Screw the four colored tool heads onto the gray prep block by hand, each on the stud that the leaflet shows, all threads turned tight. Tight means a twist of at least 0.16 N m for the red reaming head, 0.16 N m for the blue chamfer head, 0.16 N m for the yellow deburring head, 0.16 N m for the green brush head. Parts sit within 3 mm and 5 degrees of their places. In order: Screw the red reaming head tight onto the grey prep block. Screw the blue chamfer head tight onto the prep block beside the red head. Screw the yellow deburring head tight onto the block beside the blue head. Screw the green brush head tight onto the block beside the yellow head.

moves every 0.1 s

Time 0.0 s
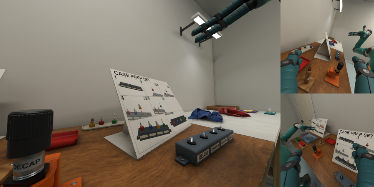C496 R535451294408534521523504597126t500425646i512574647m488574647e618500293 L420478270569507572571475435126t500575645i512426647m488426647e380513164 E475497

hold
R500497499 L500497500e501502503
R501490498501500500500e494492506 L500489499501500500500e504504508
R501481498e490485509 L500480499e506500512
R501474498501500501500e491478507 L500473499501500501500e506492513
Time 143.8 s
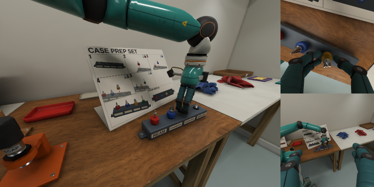C522 R574451220482534592598504518126t500425646i512574647m488574647e602502150 L541545328500600500558500581030t500524646i512477647m488477646e468469329 E541522

L499500500500444500500
L499500500500445500500
L499500500500445500500
L500500500500444500500
L500499500500444499500
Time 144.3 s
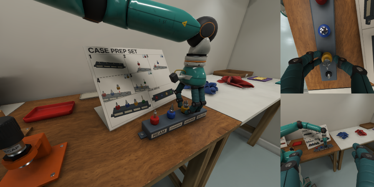C522 R574451220482534592598504518126t500425646i512574647m488574647e602502150 L541545328500600500459500591030t500524646i512477647m488477646e468468329 E541522

L500500500500445499500
L499500500500445500500
L500500499499448500500e501495500
L500500499500467500500
L500500500500488500500
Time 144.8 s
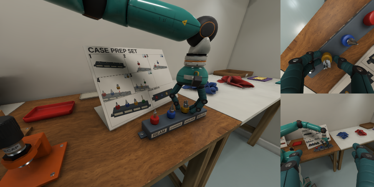C522 R574451220482534592598504518126t500425646i512574647m488574647e602502150 L540545328500600500406500534030t500524646i512477647m488477646e469466329 E541522

hold
hold
hold
hold
L500500500500501500500t500495500i500505500m500505500
L500500500500502500500
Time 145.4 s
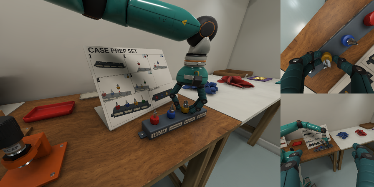C522 R574451220482534592598504518126t500425646i512574647m488574647e602502150 L540545328500600500406500535025t500522646i512479647m488479646e468466329 E541522

L500500500500504500500t500495500i500505500
L500500500500509500500t500495500i500505500m500505500
L500500500500526500500t500494498i500504499m500504499
L500500500500544500500t500484493i500510496m500511496
L500500500500553500500t500477489i500516493m500517493
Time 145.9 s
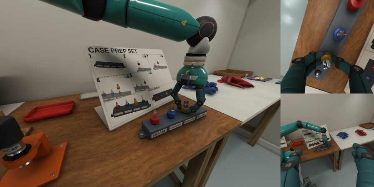C522 R574451220482534592598504518126t500425646i512574647m488574647e602502150 L540545328500600500433500574017t500517645i512484646m488483646e468467329 E541522

L501499500500556500500t500481491i500512495m500515494
L501499499500556500500t500481492i500512496
L501499499501555500500i500511496
L501498499501555500500t500482492
L501498499500556500500i500510496m500514495
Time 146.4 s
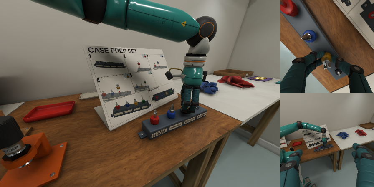C522 R574451220482534592598504518126t500425646i512574647m488574647e602502150 L541545329500600500529500596016t500517645i512485646m488483646e468469329 E541522

L501499498500556500500
L500499498500556500500t500483493i500510497
L500498498500556501500i500509497m500513495
L500498498501555501500e502497499
L500499498501556500500t500483493
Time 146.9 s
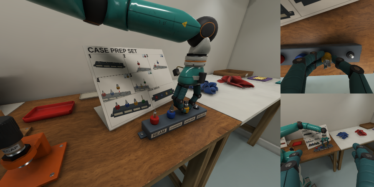C522 R574451220482534592598504518126t500425646i512574647m488574647e602502150 L541545329500600501597500525016t500518645i512485646m488483646e468469329 E541522

L500498498500556500500t500484493i500508497m500512496
L499498498500556500500
L499499498500556500500
L499499498500556500500
L499498498500555501500
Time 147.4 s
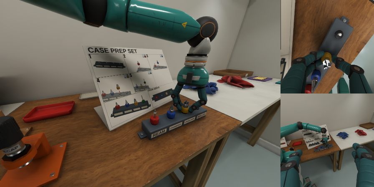C522 R574451220482534592598504518126t500425646i512574647m488574647e602502150 L541546328500600500571500429016t500518645i512485646m488483646e468470329 E541522

L498498499500556501500t500485494i500508497m500511496
L498498499500556500500
L498498499500555500500i500508497
L498498500501555500500
L498498500501555500500e499496500
